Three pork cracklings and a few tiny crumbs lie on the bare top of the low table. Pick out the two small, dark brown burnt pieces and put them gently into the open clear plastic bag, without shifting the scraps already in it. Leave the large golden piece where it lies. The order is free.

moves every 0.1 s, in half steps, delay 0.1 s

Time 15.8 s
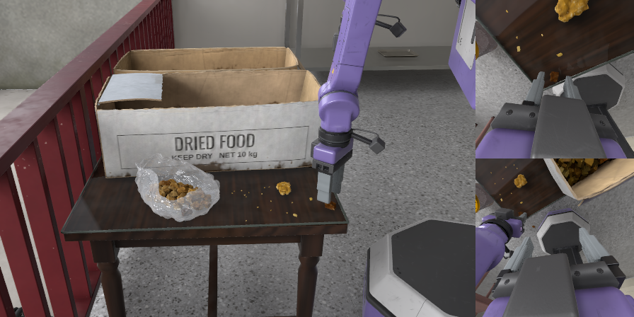C528 R566584494500600500527500596094e595504568 L553635460500600500559500581037e570497455

L500524500500498500497
L500512500
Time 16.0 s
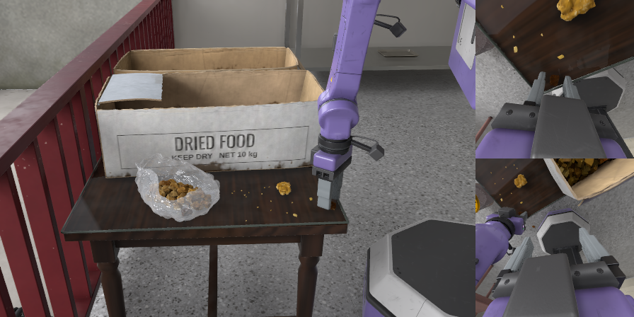C528 R566584494500600500527500596094e595504568 L553639459500600500558500582034e568501455

L500504500500500500497
hold
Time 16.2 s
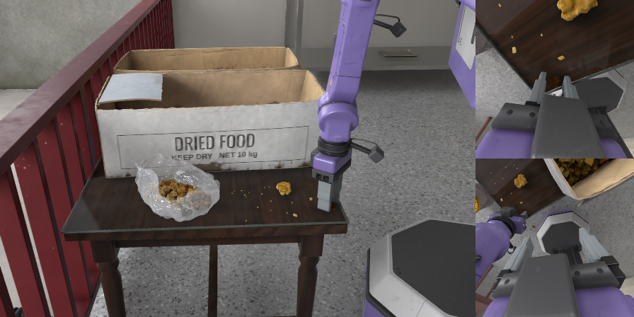C528 R566584494500600500527500596094e595504568 L553640459500600500557500582031e567502456

L500500500500500500497
hold
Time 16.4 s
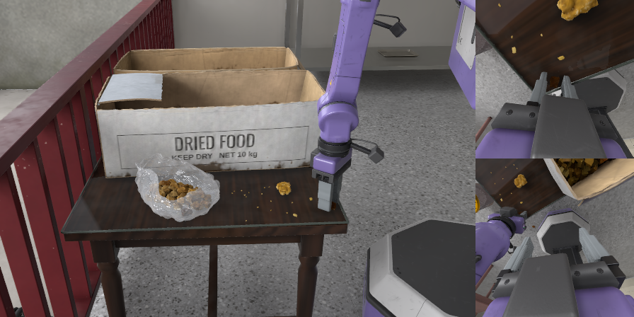C528 R566584494500600500527500596094e595504568 L553640459500600500558500582028e567502456

L500500500500500500497
hold
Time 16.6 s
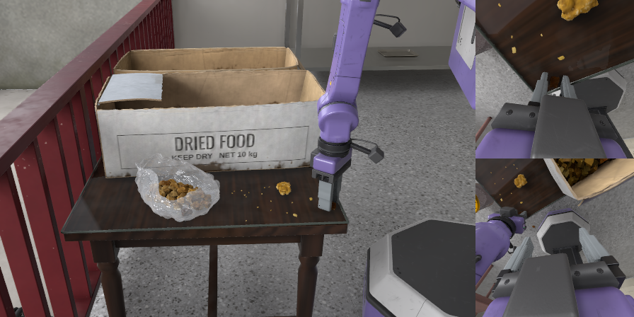C528 R566584494500600500527500596094e595504568 L553640459500600500558500582025e567502456

L500500500500500500497
hold
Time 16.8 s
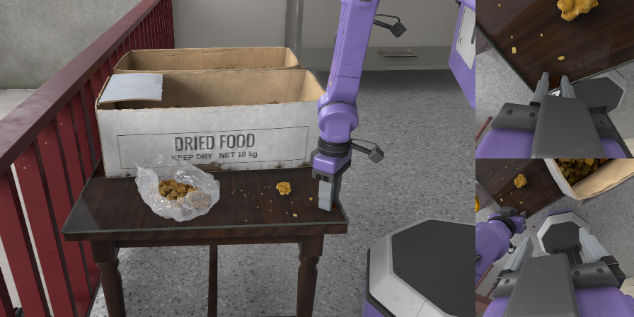C528 R566584494500600500527500596094e595504568 L553640459500600500558500582022e567502456

L500498500500500500497
hold
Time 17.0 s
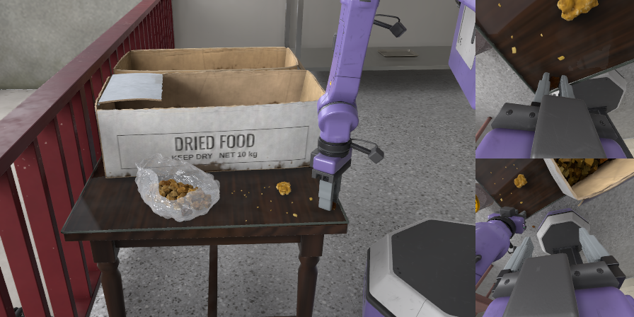C528 R566584494500600500527500596094e595504568 L553640459500600500558500582020e567502456

L500500500500500500497
hold
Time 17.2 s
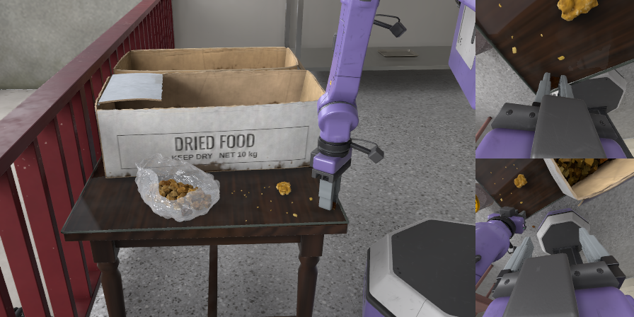C528 R566584494500600500527500596094e595504568 L553640459500600500558500582019e567502456

hold
hold
